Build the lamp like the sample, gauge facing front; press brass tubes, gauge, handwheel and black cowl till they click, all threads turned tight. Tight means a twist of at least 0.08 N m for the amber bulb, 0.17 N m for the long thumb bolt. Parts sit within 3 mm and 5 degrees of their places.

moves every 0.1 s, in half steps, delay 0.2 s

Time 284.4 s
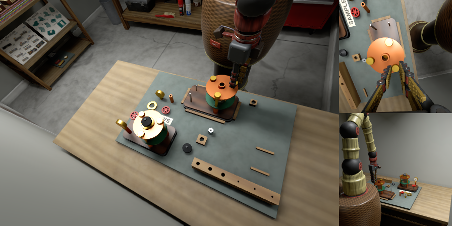C559 R538622346500600500568500573022e549461396

R501496507500610500500
R501496507500610500500
R501496507498610501500
R501496507498610501500
R502496506500610500500
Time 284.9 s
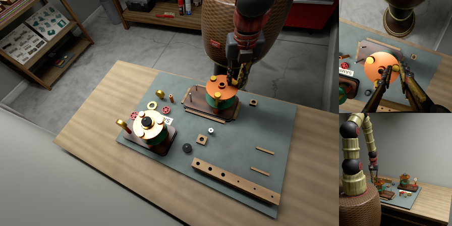C559 R538622346500600500598500480022e549461396

R502496506502610499500
R502496506502610499500
R502496506500610500500
R502496506500610500500
R502496506499610498500
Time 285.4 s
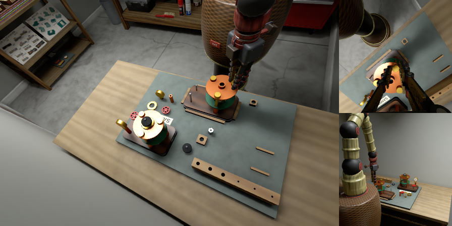C559 R538622346499600500535500406022e549461396

R502496506499610498500
R502496506500608500500
R502496506500608500500
R501496504500610500500
R501496504500610500500
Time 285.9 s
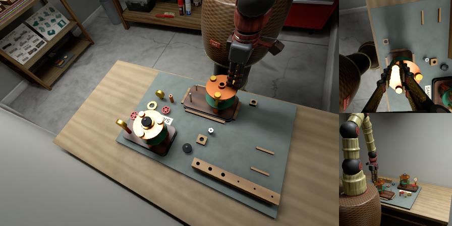C559 R538622347499600500439500421022e549461396

R501496504498602501500
R501496504498566501500
hold
R501496504500504500500
hold
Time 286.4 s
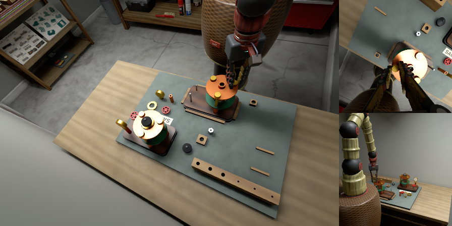C559 R538622346500600500401500488022e549461396

hold
R501496504500498500510
R501496504500498500507
hold
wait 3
R500496500500498500500
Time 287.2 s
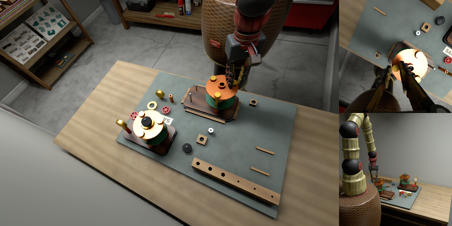C559 R538622347500600500401500489029e549461396

R500488500500484500500
R500478503500466500500
R501480504500436500500
R499490506500408500500
R501498504500396500500
